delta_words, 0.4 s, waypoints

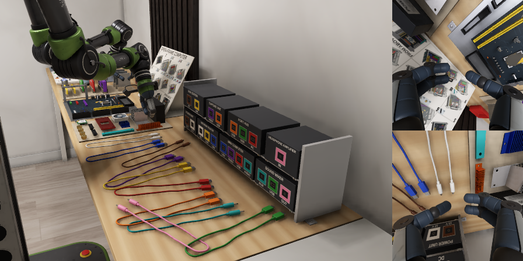R -176 441 1314, 10 98 16, -37 -11 92, 21, tips 0 -20 130, 12 19 131, -12 19 131. L -325 379 1660, 29 95 11, -91 23 36, 26, tips 0 22 130, 12 -21 130, -12 -21 130. Base. Camera 1305, 0 36 93, 100 0 0

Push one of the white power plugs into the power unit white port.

R right 5 down 30 near 2 tipnear 4 tipleft 1 close 1t500501499i500500500m500500500 L up 1 near 1 open 1t500500500i500500500m500500500 B500500500
